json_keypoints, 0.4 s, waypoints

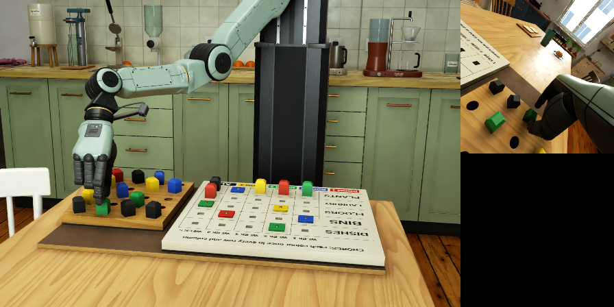R 746 -305 80, 1 1 -100, 98 21 2, 18, tips 19 30 148, 20 83 150, 8 52 89, -13 48 80. Camera 1775 248 463, -94 -23 -25, -24 97 1
{"arm": {"points": [744.1, -305.6, 200.2, 727.0, -308.8, 79.9, 764.6, -300.9, 80.5], "thumb": [19.2, 29.6, 148.3], "index": [19.9, 82.6, 150.3], "middle": [8.3, 51.8, 88.9], "ring": [-13.4, 48.2, 79.6]}}

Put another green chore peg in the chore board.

{"arm": {"points": [744.9, -305.7, 177.2, 728.1, -308.9, 56.9, 765.4, -301.1, 57.5], "thumb": [19.9, 29.6, 148.4], "index": [19.8, 82.2, 149.8], "middle": [8.2, 52.2, 88.7], "ring": [-13.4, 48.1, 78.9]}}
